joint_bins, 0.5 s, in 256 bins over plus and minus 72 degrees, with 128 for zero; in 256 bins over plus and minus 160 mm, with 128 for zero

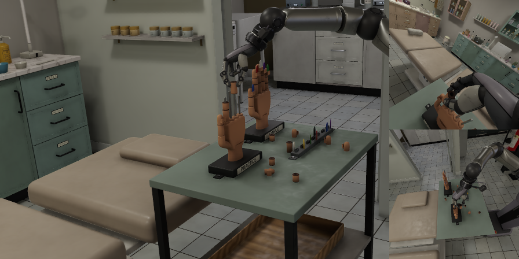R joints 121 32 76 86 -74 -55 48, 564 24 1132, -9 35 -93, 97 24 -1, 11, tips 13 28 104, 20 51 105, 5 53 104, -8 36 47. Torso joints 755. Base. Camera -180 1204 1468, 57 -76 -31, -81 -58 -8

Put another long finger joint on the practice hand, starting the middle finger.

123 127 129 114 133 126 114 0 128 128 128 128 128 128 128 128 128 128 128 128 128 128 128 128
